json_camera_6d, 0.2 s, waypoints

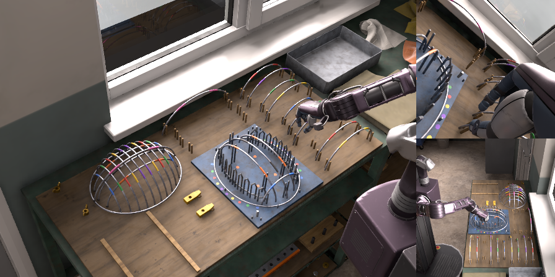R 281 -35 1569, -10 63 77, -56 -67 48, 6, tips 13 26 104, 13 53 106, 5 37 61, -8 34 55, -18 32 50. Base. Camera 1269, 3 -68 -73
{"arm": {"position": [0.281, -0.035, 1.569], "rotation": [-0.820, 0.389, -0.419, -0.564, -0.672, 0.480], "gripper": 0.006, "thumb": [0.013, 0.026, 0.104], "index": [0.013, 0.053, 0.106], "middle": [0.005, 0.037, 0.061], "ring": [-0.008, 0.034, 0.055], "little": [-0.018, 0.032, 0.050]}, "base": [0.000, 0.000, 0.000]}

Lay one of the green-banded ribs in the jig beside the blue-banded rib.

{"arm": {"position": [0.308, -0.082, 1.615], "rotation": [-0.803, 0.412, -0.429, -0.589, -0.653, 0.475], "gripper": 0.006, "thumb": [0.013, 0.025, 0.104], "index": [0.013, 0.052, 0.106], "middle": [0.005, 0.037, 0.061], "ring": [-0.008, 0.034, 0.055], "little": [-0.018, 0.032, 0.049]}, "base": [0.000, 0.000, -0.001]}
